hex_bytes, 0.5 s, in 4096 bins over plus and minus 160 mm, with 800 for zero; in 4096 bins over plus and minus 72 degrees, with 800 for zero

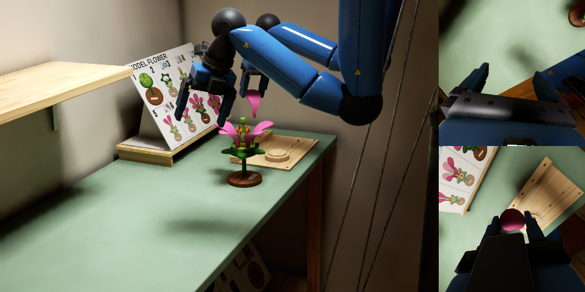R 84 462 1772, -22 95 23, 93 13 35, 53. L -59 387 1279, -32 94 11, 91 28 30, 94. Base. Camera 665, -1 34 94, 100 4 0

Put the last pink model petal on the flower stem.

32457265773A865AB18A9800800800800800800000800800800
